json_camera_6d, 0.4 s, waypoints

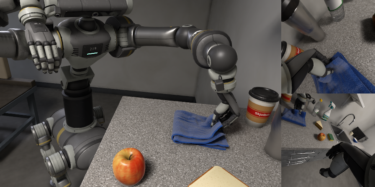R -245 -75 558, -4 90 44, 61 37 -70, 40, tips 13 13 104, 18 66 105, 3 66 105, -10 66 102, -23 68 92. L 226 95 612, -42 79 45, -89 -44 -5, 3, tips 13 -32 105, 19 -48 107, 3 -48 106, -11 -44 103, -25 -46 93. Camera 1300, 4 -90 -44
{"right": {"position": [-0.245, -0.075, 0.558], "rotation": [0.794, -0.233, 0.562, 0.607, 0.372, -0.703], "gripper": 0.040, "thumb": [0.013, 0.013, 0.104], "index": [0.018, 0.066, 0.105], "middle": [0.003, 0.066, 0.105], "ring": [-0.010, 0.066, 0.102], "little": [-0.023, 0.068, 0.092]}, "left": {"position": [0.226, 0.095, 0.612], "rotation": [-0.164, 0.423, -0.891, -0.894, -0.445, -0.046], "gripper": 0.003, "thumb": [0.013, -0.032, 0.105], "index": [0.019, -0.048, 0.107], "middle": [0.003, -0.048, 0.106], "ring": [-0.011, -0.044, 0.103], "little": [-0.025, -0.046, 0.093]}}

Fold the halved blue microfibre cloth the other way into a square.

{"right": {"position": [-0.245, -0.076, 0.558], "rotation": [0.803, -0.227, 0.551, 0.594, 0.379, -0.710], "gripper": 0.040, "thumb": [0.013, 0.013, 0.104], "index": [0.018, 0.067, 0.105], "middle": [0.003, 0.066, 0.105], "ring": [-0.010, 0.066, 0.102], "little": [-0.023, 0.068, 0.092]}, "left": {"position": [0.229, 0.095, 0.612], "rotation": [-0.165, 0.423, -0.891, -0.893, -0.447, -0.047], "gripper": 0.036, "thumb": [0.013, -0.016, 0.104], "index": [0.017, -0.065, 0.104], "middle": [0.003, -0.063, 0.105], "ring": [-0.011, -0.063, 0.102], "little": [-0.023, -0.065, 0.091]}}
